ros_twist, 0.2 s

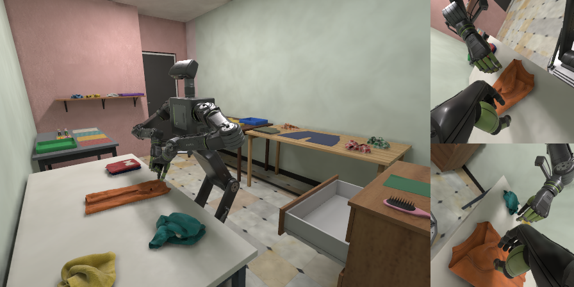R 275 -10 893, 37 0 -93, 9 100 3, 24, tips 15 27 124, 21 66 125, 4 66 125, -13 67 122, -28 69 109. L 316 165 911, 34 1 -94, 4 100 3, 13, tips 15 -27 124, 15 -67 125, 7 -43 74, -10 -40 66, -21 -39 59. Base. Camera 677 1137 1370, -57 -77 -27, -80 60 -2

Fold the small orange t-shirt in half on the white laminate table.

right_twist: {linear: {x: 0.010, y: -0.082, z: -0.047}, angular: {x: -0.04, y: -0.17, z: 0.00}}
right_gripper: {position: 0.024}
right_thumb: {thumb_x: 0.000, thumb_y: 0.000, thumb_z: 0.000}
right_index: {index_x: 0.000, index_y: 0.000, index_z: 0.000}
right_middle: {middle_x: 0.000, middle_y: 0.000, middle_z: 0.000}
right_ring: {ring_x: 0.000, ring_y: 0.000, ring_z: 0.000}
right_little: {little_x: 0.000, little_y: 0.000, little_z: 0.000}
left_twist: {linear: {x: -0.038, y: -0.131, z: -0.071}, angular: {x: -0.02, y: -0.21, z: -0.03}}
left_gripper: {position: 0.013}
left_thumb: {thumb_x: 0.000, thumb_y: 0.000, thumb_z: 0.000}
left_index: {index_x: 0.000, index_y: 0.000, index_z: 0.000}
left_middle: {middle_x: 0.000, middle_y: 0.000, middle_z: 0.000}
left_ring: {ring_x: 0.000, ring_y: 0.000, ring_z: 0.000}
left_little: {little_x: 0.000, little_y: 0.000, little_z: 0.000}
cmd_vel: {linear: {x: 0.000, y: 0.000}, angular: {z: 0.00}}
